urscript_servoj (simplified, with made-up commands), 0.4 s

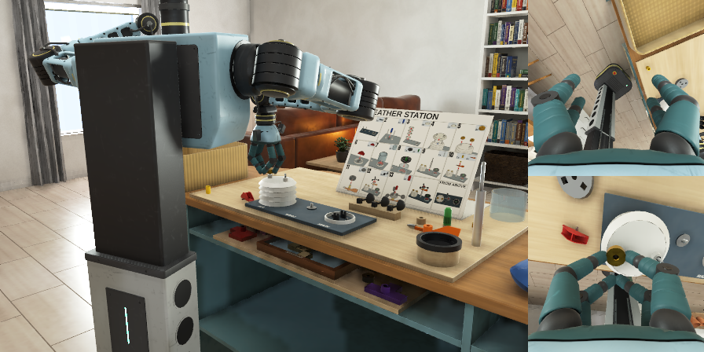R joints 72 25 -84 107 -106 93 -1, 399 -32 983, -1 0 -100, -15 -99 0, 19, tips 18 -18 130, 19 18 131, -19 6 126, -19 -6 126. L joints 98 83 -73 119 -77 111 -5, 369 356 1187, 0 0 -100, 73 -68 0, 94, tips 19 55 131, 19 -55 131, -19 -55 131, -19 55 131. Torso joints 787. Base. Camera -804 -669 1292, 86 46 -23, 47 -88 -2
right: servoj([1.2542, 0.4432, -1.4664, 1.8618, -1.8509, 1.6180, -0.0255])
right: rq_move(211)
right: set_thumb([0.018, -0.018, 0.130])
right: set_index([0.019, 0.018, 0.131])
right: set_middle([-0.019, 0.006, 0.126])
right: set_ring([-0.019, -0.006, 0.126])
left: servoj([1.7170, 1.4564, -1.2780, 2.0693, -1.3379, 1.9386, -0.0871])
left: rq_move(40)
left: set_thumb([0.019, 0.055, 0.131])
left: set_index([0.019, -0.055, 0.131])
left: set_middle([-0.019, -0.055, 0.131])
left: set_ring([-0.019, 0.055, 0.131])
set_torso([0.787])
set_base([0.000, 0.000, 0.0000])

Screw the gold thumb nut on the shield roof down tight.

right: servoj([1.1844, 0.3692, -1.3826, 1.7790, -1.9179, 1.6800, 1.0349])
right: rq_move(247)
right: set_thumb([0.019, -0.004, 0.124])
right: set_index([0.019, -0.005, 0.120])
right: set_middle([-0.019, -0.004, 0.121])
right: set_ring([-0.019, 0.003, 0.122])
left: servoj([1.7170, 1.4562, -1.2780, 2.0700, -1.3378, 1.9384, -0.0862])
left: rq_move(39)
left: set_thumb([0.019, 0.056, 0.131])
left: set_index([0.019, -0.055, 0.130])
set_base([0.000, 0.000, 0.0004])
